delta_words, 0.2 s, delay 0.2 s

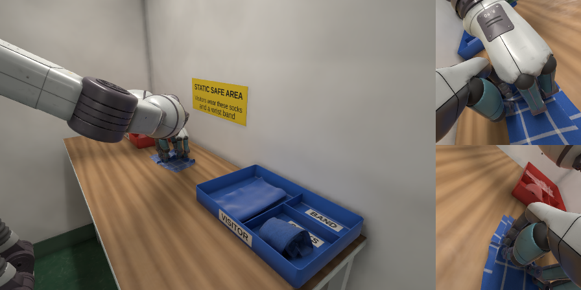R -244 457 1010, 3 100 3, -59 -1 81, 2, tips 22 48 152, 29 69 153, 6 71 154. L -185 457 1051, -3 100 -3, -59 0 81, 1, tips 22 -50 151, 30 -69 153, 6 -73 153. Base. Camera 477, 0 36 93, 100 -1 0

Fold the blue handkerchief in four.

R right 1 down 8 near 1 tipaway 0 open 6t499495501i500502501m500500499 L down 5 tipaway 0 close 1t500499501i500502500m500501501 B500500500
